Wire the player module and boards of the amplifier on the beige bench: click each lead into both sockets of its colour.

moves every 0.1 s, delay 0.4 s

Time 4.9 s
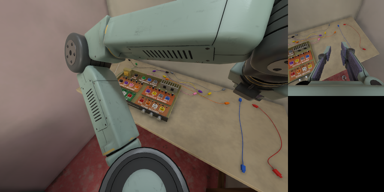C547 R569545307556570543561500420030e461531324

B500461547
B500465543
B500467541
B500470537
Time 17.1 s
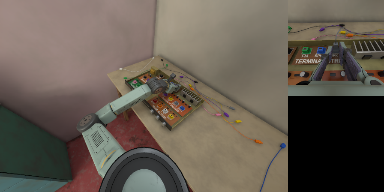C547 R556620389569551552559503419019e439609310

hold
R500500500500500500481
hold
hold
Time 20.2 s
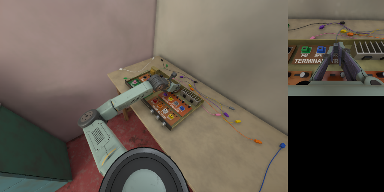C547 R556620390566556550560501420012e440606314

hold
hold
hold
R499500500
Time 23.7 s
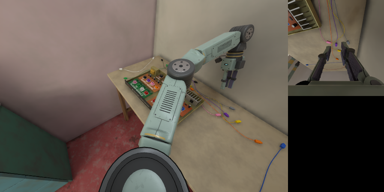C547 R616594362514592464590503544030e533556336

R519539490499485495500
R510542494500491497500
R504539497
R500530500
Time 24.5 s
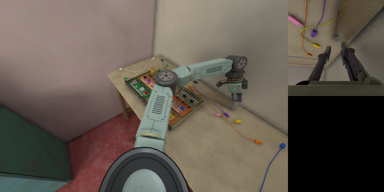C547 R635617351544585472558498582030e523571341

hold
R501502500500499500500
R501503499
R501506499499499501500
R502507499499498502500
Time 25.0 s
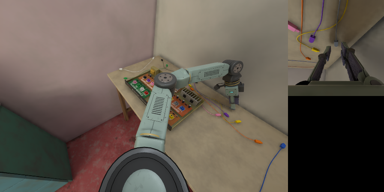C547 R635621352544585472558497582030e522574341

R502508499499498502500
R501507500
R500506500
R500505500
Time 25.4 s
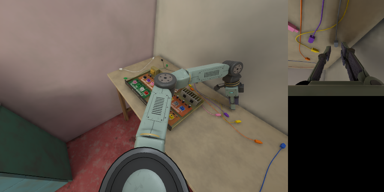C547 R635622352544585472557498582030e522575341

hold
hold
R500502500500500501470
hold
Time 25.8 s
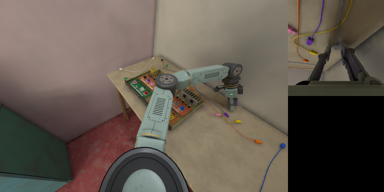C547 R635625351543586472555500583030e523576340

hold
R500502499499500500500
hold
hold
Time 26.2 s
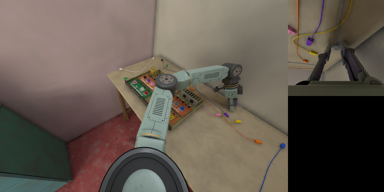C547 R636625351543586472555499583030e523576340

hold
hold
hold
hold
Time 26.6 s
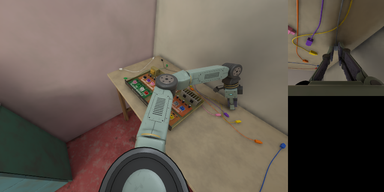C547 R636625351543586472555500583013e524576340

R500493499
R500482499
R500466500
R498455500501501501500
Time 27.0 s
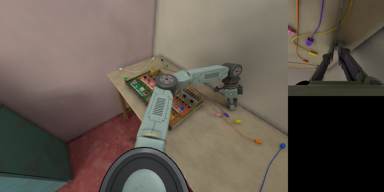C547 R636625352543586472555500583012e524576340

R494446501502505503500
R488443501504509506500
R479445501508515510500
R470452501512521513500
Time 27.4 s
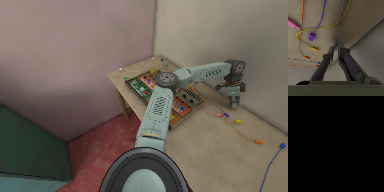C547 R635618351543586472555500583012e524572340

R461464501517528516500
R454478501521532517500
R451491500524533515500e477475499
R448497500526534512500e460478503
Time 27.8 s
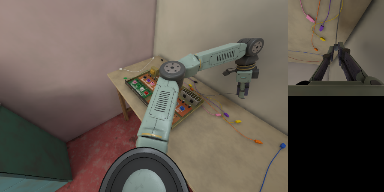C547 R630596352532591473565499576012e527557338

R447501500527533508500e448480504
R445502500528534506500e437479501
R445503499527533502500e429497503
R444503500526532499500e419511501
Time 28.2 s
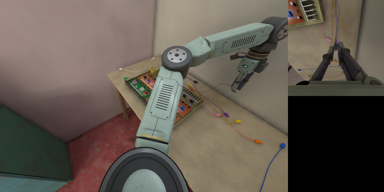C547 R612585352504600494591499541012e524543335

R442504502526532495500e406518493
R443504502525532492500e396527481
R448504501522529490500
R451505502519527488500
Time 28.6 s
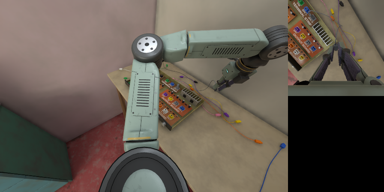C547 R590585352503594534600500493012e498537337

R456509503516525488500
R460517503514523488500
R468526504511518490500
R479534504507512492500
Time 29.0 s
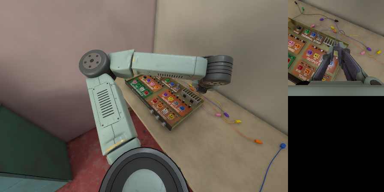C547 R566586352534574558586500449012e456549329

R489539503503506496500e485540466
R495540501501502498500e496530480
R498535499
R500526498
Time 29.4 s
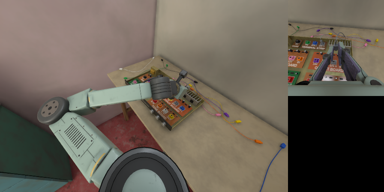C547 R550593354563554556566501424012e424578303

R500515499
R500506500500500501500
hold
R500500500
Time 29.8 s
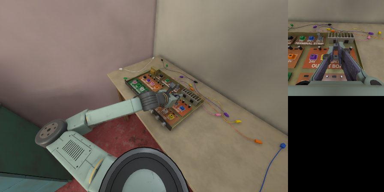C547 R547609354569549553561500421012e420594292

hold
R499502500
R499504500500500501500
R499507501500500502500
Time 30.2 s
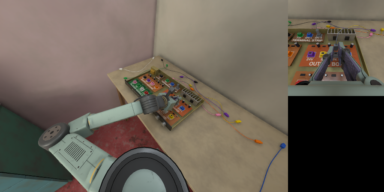C547 R547613354569549554561501421012e420596291

R500508501
R500508500
R500507500
R500506500
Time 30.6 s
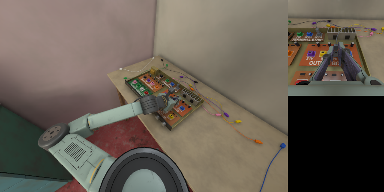C547 R546614354568550553561501421012e420596291

R500505500
R501506500
R501507501499500501500
R501509501
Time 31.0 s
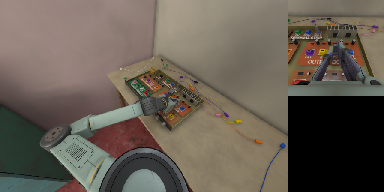C547 R546617354568551553561502421012e421598290

R501511501498500502500
R501514502497500502500
R501515502496500503500
R501516502
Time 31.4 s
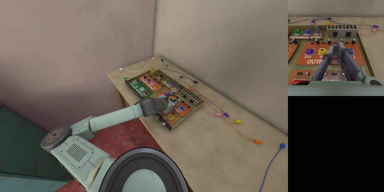C547 R547618354568550554561502421012e421600290

R502517502496500504500
R502517502
R502516502496500504500
R501511501497500503500
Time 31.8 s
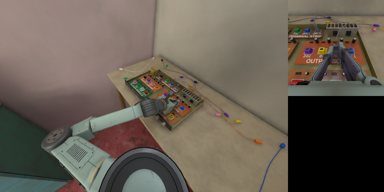C547 R547619354568550554561502421012e421600289

R500505501498500501500
R500502500499500501500e499496502
R500501500e500495503
Re500497502
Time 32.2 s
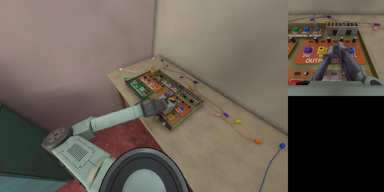C547 R547620355568551553561502421012e422601290

hold
hold
R500504500
R500506500499500501500
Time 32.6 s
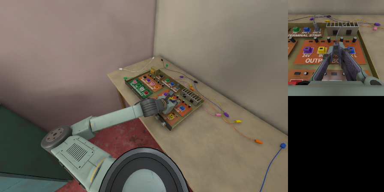C547 R546620354568551553561502421012e421600290

R500509500498500502500
R500511501497500503500
R500513501
R501515501497500504500
R501517501
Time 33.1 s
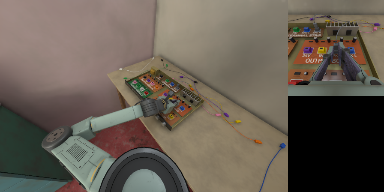C547 R547621354568551553561502421012e421600290

R501518501496500504500
hold
R501517501
R500511501497500503500
R500504500498500501500
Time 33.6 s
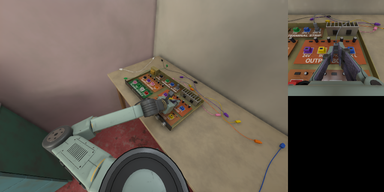C547 R547621355568551553561502421012e422600290

R500503500499500501500
hold
hold
R500501500
R500500500500500500500e499496501
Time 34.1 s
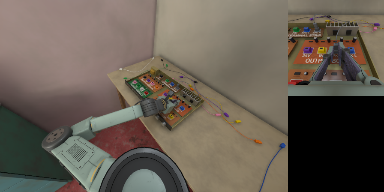C547 R546620354568551553561502420012e421600289

R500499500
hold
hold
R500500500500500500518
hold
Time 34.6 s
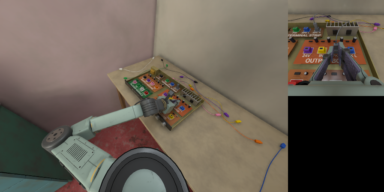C547 R546620354568551553561502421012e421600290

hold
R499500500
R497498498498500502500
R495495496497500504500
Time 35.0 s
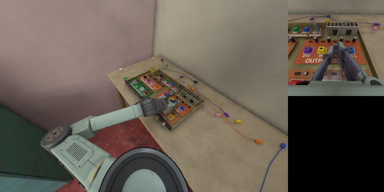C547 R547620354568551553561502420013e421599290

R494488495495500507500
R493481494494500508500
R496472494494499507500
R501464495496498506500
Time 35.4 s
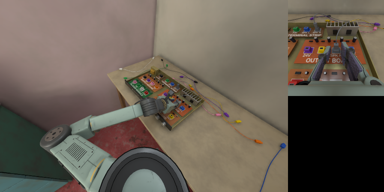C547 R546620354567552552561502420030e421597290

R512461493496496506500e515453530
R524463489496494507500
R540470484493489510500
R551479480491485512500
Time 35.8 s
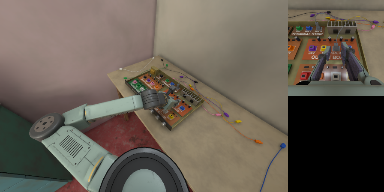C547 R543612351561563548561502421030e420582296

R559488477490483513500
R560494475488482513500
R562497475486481512500
R564498474485481511500
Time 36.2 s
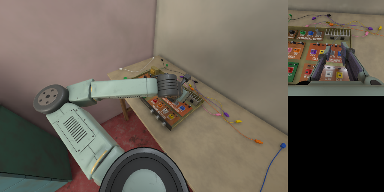C547 R553597347549573548568503427030e433560313

R568498473484481509500e606499512
R568499473482480508500e599516505
R568500474480480507500e590518495
R568500474480480505500e581513484
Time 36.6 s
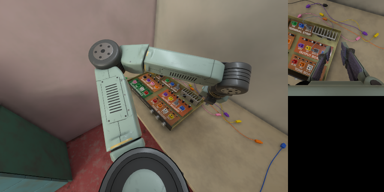C547 R577593337521588543584506446030e477538334

R565500475480480502500e569511479
R564500476480480500500
R557500480482482498500
R547501483485485497500
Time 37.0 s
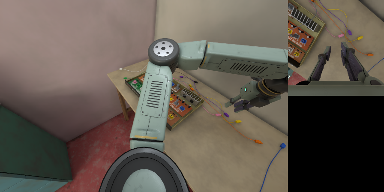C547 R606593326498598521596508472030e520540335

R535501488489489497500
R523501493493493497500
R512501497496496497500
R504500500
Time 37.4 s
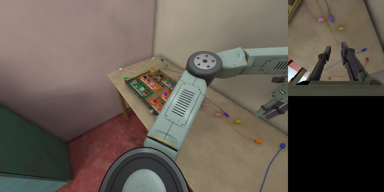C547 R632592316493599491600507498030e547546325

hold
hold
hold
hold
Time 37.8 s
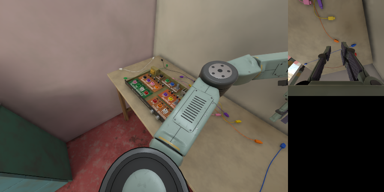C547 R642593312497598478599505509030e555550320

hold
R501500500
hold
R501500500
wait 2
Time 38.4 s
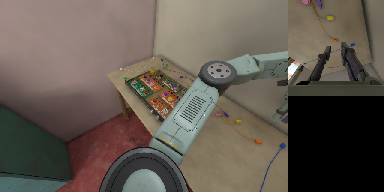C547 R643593312498598478600504509030e555550321

hold
B504504500
B510511501
B517519501
B523526500
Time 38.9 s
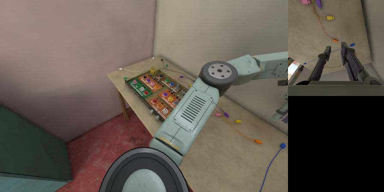C547 R643592312498598478600504509030e555550320

B528532500
B533536500
B535538500
B536541500
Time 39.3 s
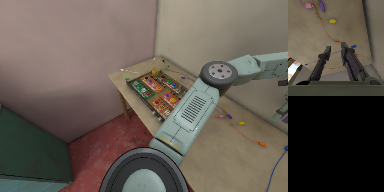C547 R643593312498598478600504509030e555550321

B535540500
B534539500
B531534500
B527530500
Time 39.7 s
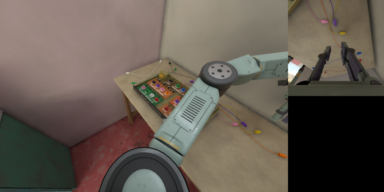C547 R643592312498598478600504509030e555550321

B521523500
B514516500
B508509500
hold
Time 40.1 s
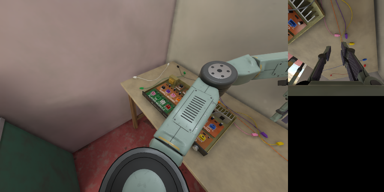C547 R643592312499598478600504509030e555550320

hold
hold
hold
hold
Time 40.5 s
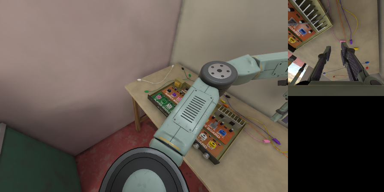C547 R643592312499598478600503509030e555550320

hold
hold
R504500498498499500500
R510500496496497500500
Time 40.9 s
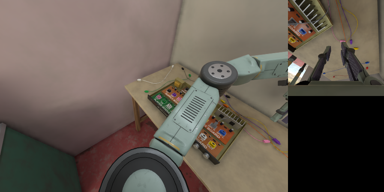C547 R643593312499598478600504509030e555550320

R519501492493493499500
R527504488489491498500
R534513486487489497500
R537524484486488497500
R532533486488489496500
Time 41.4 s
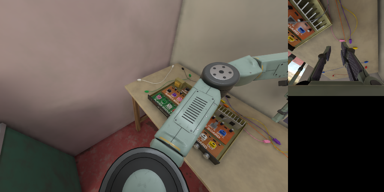C547 R645592311499597475599504511030e557551319

R523539490491491496500
R514541495494494498500
R507539498
R502530499
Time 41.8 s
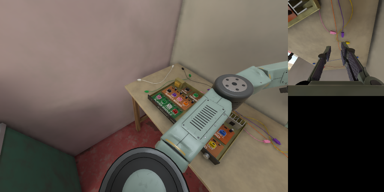C547 R658598306507591459597504525030e567558311

R500520500
R500509501500500499500
hold
R500500500
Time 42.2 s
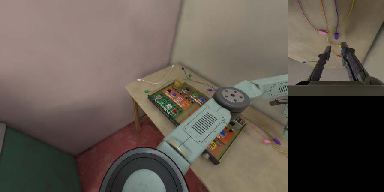C547 R665614303513586451594505533030e570568310

hold
hold
R499502500
R499504499500500499500
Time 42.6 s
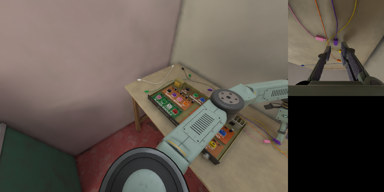C547 R665620303514586451594504533030e569571311

R499507499501500498500
R498508500501500498500
R498509500500500498500
R499510500
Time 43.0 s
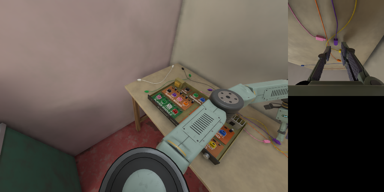C547 R665620303514586451594504533030e568571311

R500508500500500499500
R500505500
hold
R500502500
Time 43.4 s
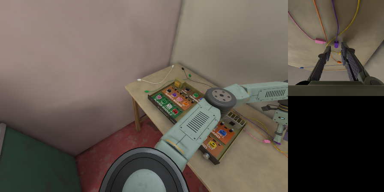C547 R664623302516586452594501533030e566573315

R500502500500500500470
hold
hold
R499502500500500501500
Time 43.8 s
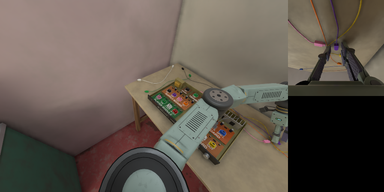C547 R664625302517586452594500533030e565574316

hold
hold
hold
hold
